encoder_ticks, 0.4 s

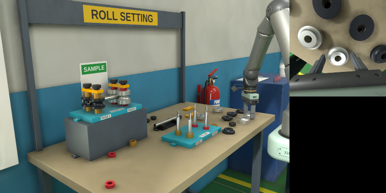R joints 132 27 -1 123 0 31 -88, -245 -310 876, 0 0 -100, -70 -71 0, 69. Torso joints 519. Base. Camera 1135 193 1272, -72 -66 -20, -67 74 -3
3548,2356,2039,3442,2050,2395,1046,69,519,0,0,2048

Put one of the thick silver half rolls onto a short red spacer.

3546,2355,2038,3442,2052,2395,1051,48,519,0,0,2048
